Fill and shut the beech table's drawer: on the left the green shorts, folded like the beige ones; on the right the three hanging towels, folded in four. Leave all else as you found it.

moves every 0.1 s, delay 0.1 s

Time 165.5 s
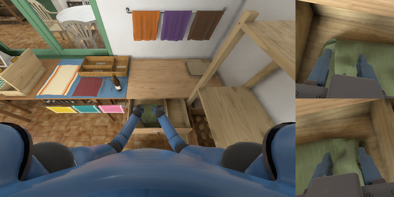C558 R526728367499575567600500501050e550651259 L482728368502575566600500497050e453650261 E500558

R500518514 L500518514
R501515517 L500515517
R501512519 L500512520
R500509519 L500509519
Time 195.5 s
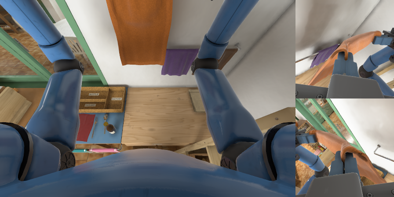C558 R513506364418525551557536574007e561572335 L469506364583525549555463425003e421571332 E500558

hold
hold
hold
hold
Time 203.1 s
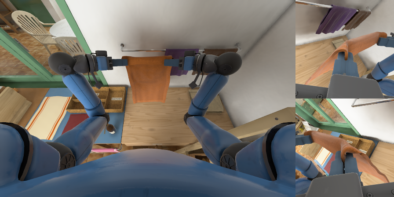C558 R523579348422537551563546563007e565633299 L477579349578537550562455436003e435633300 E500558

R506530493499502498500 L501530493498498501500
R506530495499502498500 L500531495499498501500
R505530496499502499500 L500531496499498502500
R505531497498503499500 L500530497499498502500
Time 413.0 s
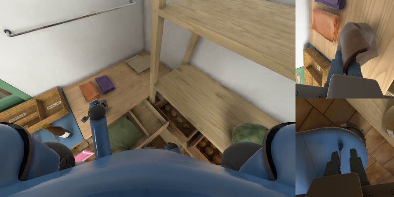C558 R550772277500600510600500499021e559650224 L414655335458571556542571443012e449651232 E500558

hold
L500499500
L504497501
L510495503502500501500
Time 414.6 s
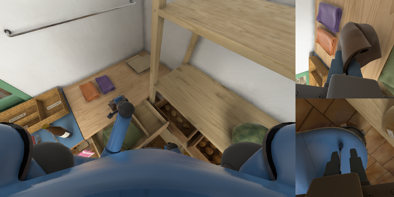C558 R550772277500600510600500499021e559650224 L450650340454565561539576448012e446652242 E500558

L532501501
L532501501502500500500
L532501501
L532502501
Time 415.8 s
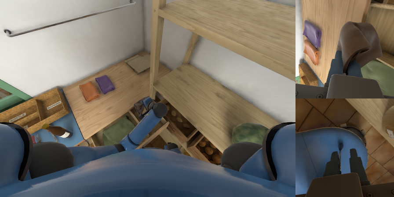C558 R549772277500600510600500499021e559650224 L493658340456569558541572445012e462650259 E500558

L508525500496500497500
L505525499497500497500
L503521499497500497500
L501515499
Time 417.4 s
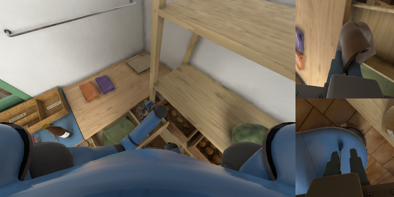C558 R549772277500600510600500499021e559650224 L496672340461575553545566440012e462650258 E500558

L499503502
L497506504
L496509506
L495512507
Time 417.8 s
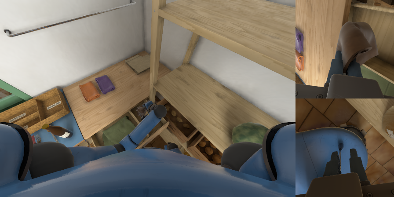C558 R549772277500600510600500499021e559650224 L495674341461575553545566440012e461650258 E500558

L495516506500500500500
L496518505
L497519503
L498520501
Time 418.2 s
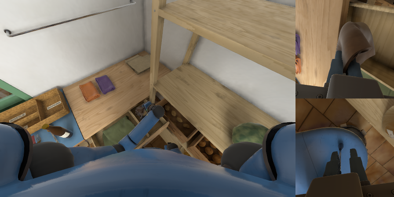C558 R549772277500600510600500499021e559650224 L493681344460575553545566440012e460650258 E500558

L501521499499500499500
L503521497498500499500
L503520495497501498500
L504520494497501497500
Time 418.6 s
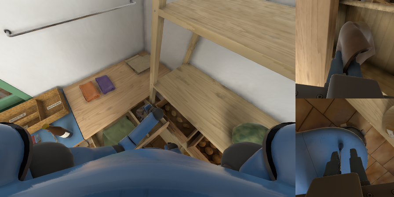C558 R549772277500600510600500499021e559650224 L494691344461576552545565439012e460650258 E500558

L505520493496500497500
L507519491495500496500
L508518490495500496500
L508518489495500496500
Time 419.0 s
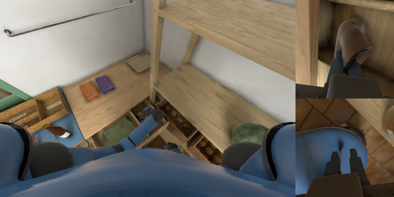C558 R549772277500600510600500499021e559650224 L496700340465580548548559435012e459650257 E500558

L508517490494500496500
L507517491494500495500
L507517491494500495500
L507517491493500495500
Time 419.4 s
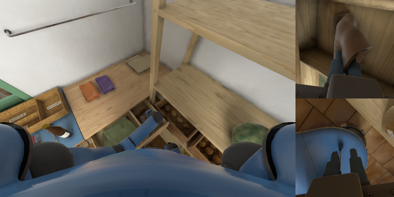C558 R549772277500600510600500499021e559650224 L499706336469585542551552432012e459650257 E500558

L507515491493500495500
L506515491494500495500
L506515492494500495500
L506514492493500495500
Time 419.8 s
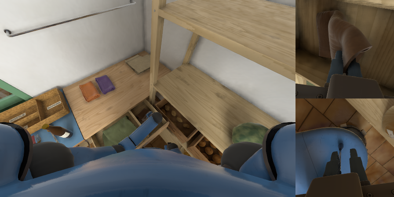C558 R549772277500600510600500499021e559650224 L502715332475591533554541427011e460650258 E500558

L506512492493500495500
L505512492494500495500
L505512493494500495500
L505512493494500495500
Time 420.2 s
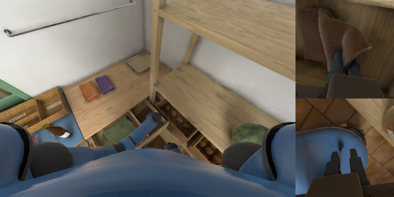C558 R549772277500600510600500499021e559650224 L505720329482595525557531424011e460650258 E500558

L505511493494500495500
L505511494494500495500
L504510495494500496500
L504508496495500496500
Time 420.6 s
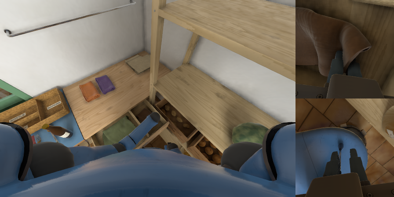C558 R549772277500600510600500499021e559650224 L507725326488598516559520421011e460650259 E500558

L503506496496500497500
L502504497497500498517
hold
hold
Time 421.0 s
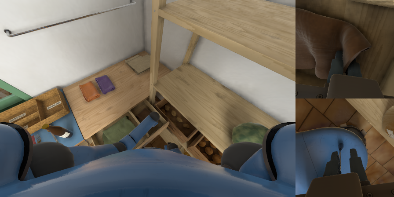C558 R550772277500600510600500499021e559650224 L508727325491599512559515421011e461650261 E500558

hold
hold
hold
L499501500500500500516
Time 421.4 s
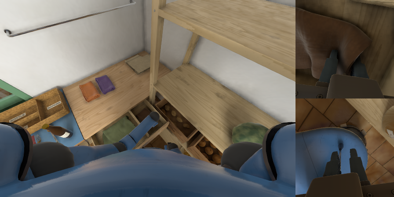C558 R549772277500599510600500499021e559650224 L508728325492599511559514421028e461650261 E500558

L499500500
L499498500500500500508
L499496500
L500494500
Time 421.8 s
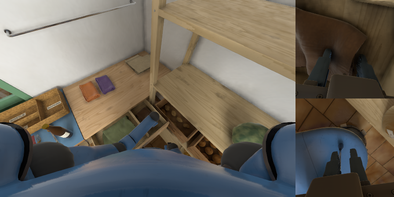C558 R549772277500600510600500499021e559650224 L508727324492599511559514421050e461650260 E500558

L500490500
L500488499
L501485499
L502482498
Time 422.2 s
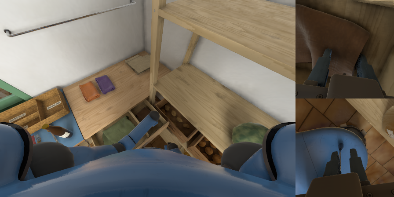C558 R549772277500600510600500499021e559650224 L508723324492599511559514421050e460650259 E500558

L503479497
L503477496
L501475498501500501500
L499474501503500502500
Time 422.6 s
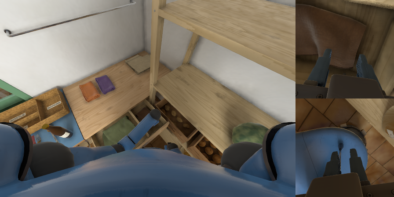C558 R549772277500600510600500499021e559650224 L509713323492599512559514421050e459650258 E500558

L498474504504500504500
L496476505505499504500
L496481505504500503500
L497487504503500503500
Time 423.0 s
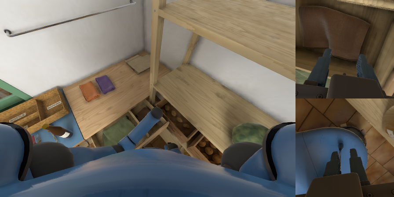C558 R549772277500600510600500499021e559650224 L508703324488598518559522422050e459650258 E500558

L499493503502500502500
L500498501501500501500
hold
hold
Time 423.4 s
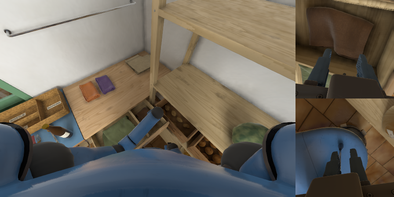C558 R549772277500600510600500499021e559650224 L507699326485597521558526423050e460650258 E500558

L498501502500500500497
L496503505500500500490
L495505508
L495506510499500499487
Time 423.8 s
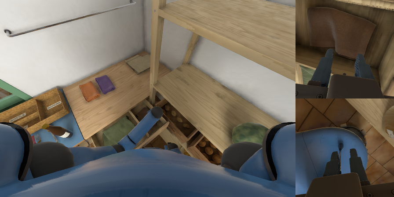C558 R549772277500600510600500499021e559650224 L506700327485597521558526423040e459650258 E500558

L494507511
L493509512499500499490
L493510512
L494511511499500499492
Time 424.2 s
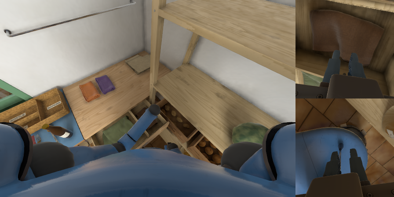C558 R549772277500600510600500499021e559650224 L503704332486597519558524422020e460650260 E500558

L495511510
L496512509499500499500
L496513508
L497514508499500499500
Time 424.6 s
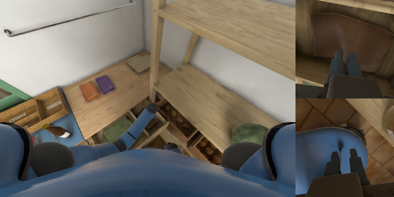C558 R549772277500600510600500499021e559650224 L502709336487598518559522422012e460649263 E500558

L497516507498500499500
L497516506498500498503
L498516504
L500516501499500499500
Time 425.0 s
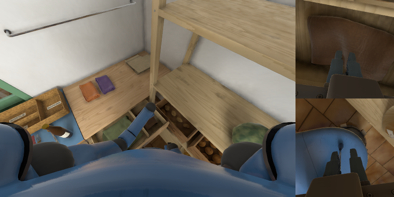C558 R549772277500600510600500499021e559650224 L500717339489598515559518421013e461649265 E500558

L502516498499500499495
L504516495
L506514492
L507512490
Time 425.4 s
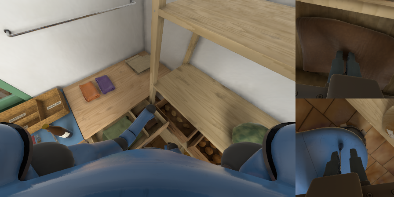C558 R549772277500600510600500499021e559650224 L501724338490599514559517421010e462648267 E500558

L508509488
L509505487
L508498489
L505491492500500500504
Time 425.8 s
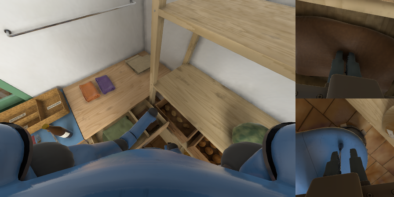C558 R549772277500600510600500499021e559650224 L505727334490598514559517421010e462648265 E500558

L501486496500500501500
L499483498501500501507
L498482500502500501500
L497482500502500502510
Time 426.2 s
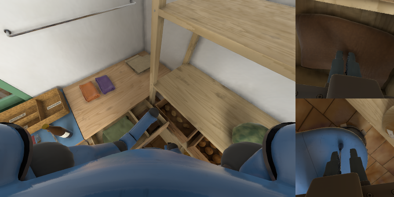C558 R549772277500600510600500499021e559650224 L505720331489598515559519421014e461649262 E500558

L497482500
L497483500501500501504
L497483500502500502500
L497483500503500502506
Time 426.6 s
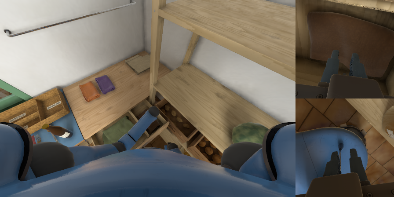C558 R549772277500600510600500499021e559650224 L504713332487598518558522422024e460650261 E500558

L496483500503500502500
L496482500503500503505
L496482501503500503500
L496483501503500503504
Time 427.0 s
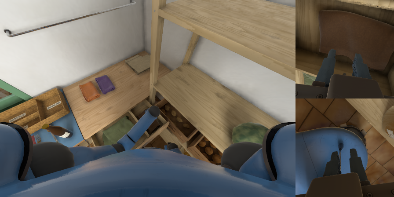C558 R550772277500600510600500499021e559650224 L503705332483596523557528423035e459650259 E500558

L496485500503500502500
L496487501503500502500
L497490501502500502500
L499493501
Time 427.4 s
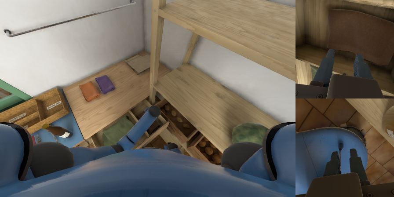C558 R549772277500600510600500499021e559650224 L501698332480594527556533424039e458650258 E500558

L500496500
hold
hold
hold
L496494501501500501504
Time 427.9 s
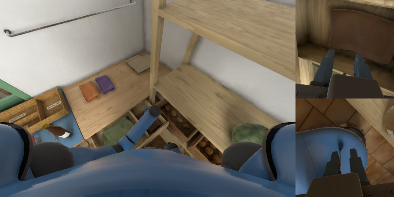C558 R549772277500600510600500499021e559650224 L501697332480594527556534424039e458650258 E500558

L492486502502500501508
L487477503503500502500
L482471505504500503515
L477469507505500504500
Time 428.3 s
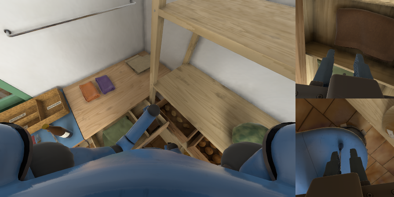C558 R549772277500600510600500499021e559650224 L497691333478593530555537425039e457651257 E500558

L472470509505500504508
L469476511503499503500
L468482513502499502504
L466487516
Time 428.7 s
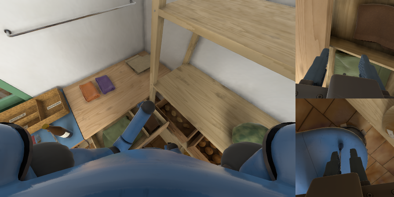C558 R549772277500599510600500499021e559650224 L486679337474590535554544428058e455651256 E500558

L463489518501500501503
L461490520
L460492521501500501504
L460493523
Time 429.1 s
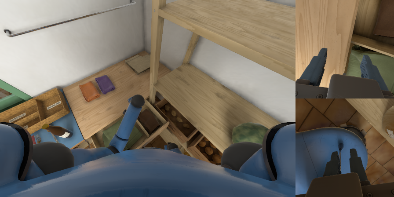C558 R549772277500600510600500499021e559650224 L469673345473589536554545429065e453651257 E500558

L461494524501500501503
L463496526
L464498526500500500500
L465500526499500499500
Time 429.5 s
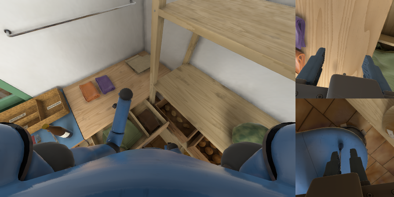C558 R549772277500599510600500499021e559650224 L452671356472589537553546429072e451650262 E500558

L466501527498500499500
L467501528497500498500
L467502529497500498500
L468504530498500498500
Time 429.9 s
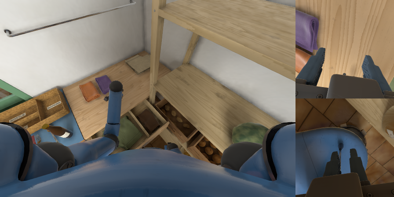C558 R549772277500599510600500499021e559650224 L437672368475590534554543427072e448648273 E500558

L469504530498500498500
L470504529497500498500
L472506529497500498500
L474510528496500497500
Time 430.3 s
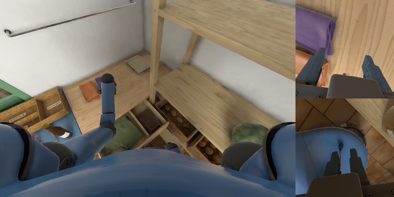C558 R549772277500600510600500499021e559650224 L423674381478593530555537426072e443642287 E500558

L477515527495500496500
L480519524496500497500
L484521520496500497500
L489518514497500497500
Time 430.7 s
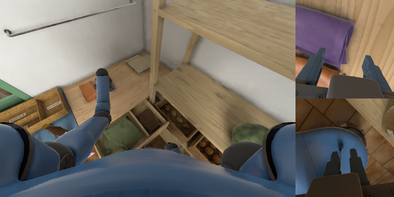C558 R549772277500600510600500499021e559650224 L414679392482595524557530423072e437632301 E500558

L494512509498500498500
L497506504
hold
hold
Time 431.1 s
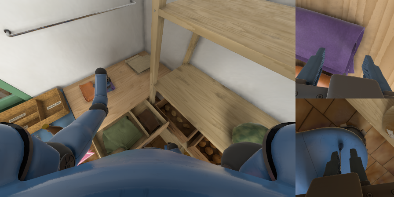C558 R550772277500600510600500499021e559650224 L409686398485597520558524422072e434626308 E500558

hold
hold
L499502501
L499504501499500499500
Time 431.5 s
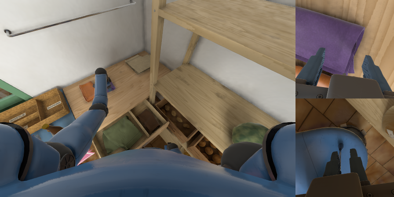C558 R549772277500600510600500499021e559650224 L409686398485597520558525422072e434626308 E500558

L498505501498500498500
L498507501497500498500
L498511501496500498500
L499512501497500497500
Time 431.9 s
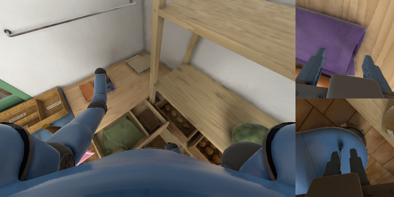C558 R549772277500600510600500499021e559650224 L408689398487598517558521422072e433623311 E500558

L500511500498500498500
L500510499499500499500
L500507499
L500505499
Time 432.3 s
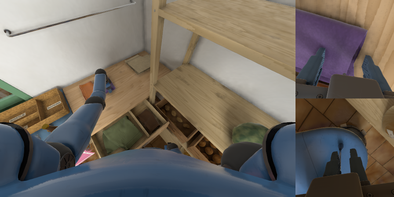C558 R550772277500600510600500499021e559650224 L408694398490599513559517421072e431618314 E500558

L500503500
hold
hold
L500501499499500500493
hold
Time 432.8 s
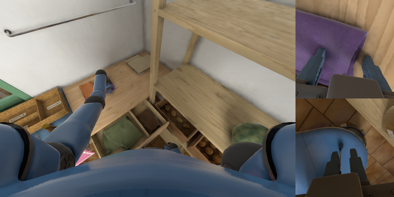C558 R549772277500599510600500499021e559650224 L408695399490599514559517421072e431617315 E500558

hold
hold
L501501499500500500493
L500501501
